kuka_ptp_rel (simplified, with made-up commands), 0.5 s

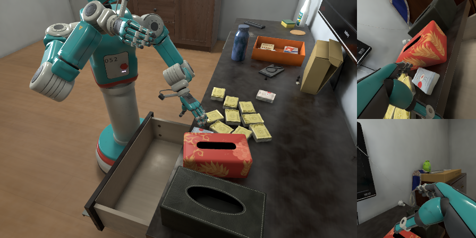R joints 97 18 -47 127 22 -89 113, 419 40 851, 49 80 -35, 86 -38 33, 63, tips 10 -8 81, 14 69 82, 3 70 83, -8 70 80, -19 69 68. L joints 35 30 -23 125 4 -87 48, 425 148 553, 21 -3 -98, -95 -25 -20, 63, tips 11 19 75, 14 -81 75, 3 -81 76, -8 -82 73, -19 -78 61. Torso joints 18. Camera 882 -124 1022, -68 34 -65, 45 89 0

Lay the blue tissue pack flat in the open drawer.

L: PTP_REL {A1 5.00, A2 -7.97, A3 2.75, A4 -5.63, A5 -5.22, A6 -7.67, A7 9.03}
L: SET_thumb({thumb_x -1.2, thumb_y 0.3, thumb_z -0.1})
L: SET_little({little_x 0.2, little_y -0.6, little_z -1.2})
